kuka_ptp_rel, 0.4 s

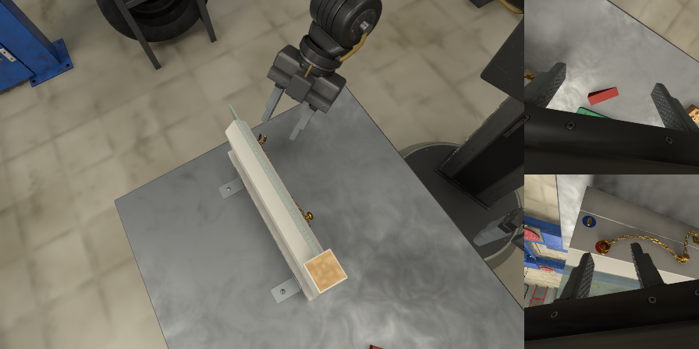R joints -33 131 41 138 -62 -14 151, 488 -358 164, 58 -7 -81, -23 94 -24, 48. L joints 137 5 -112 101 -63 43 -172, 456 40 228, 0 0 -100, 0 100 0, 110. Torso joints 655. Camera 686 -121 691, -19 -34 -92, -71 69 -11

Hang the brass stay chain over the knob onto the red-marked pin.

R: PTP_REL {A1 5.06, A2 -10.55, A3 1.10, A4 -1.18, A5 3.76, A6 11.87, A7 -15.59}
R: GRIP(65.8)
L: PTP_REL {A1 0.01, A2 0.31, A3 0.03, A4 0.30, A5 0.04, A6 -0.12, A7 0.03}
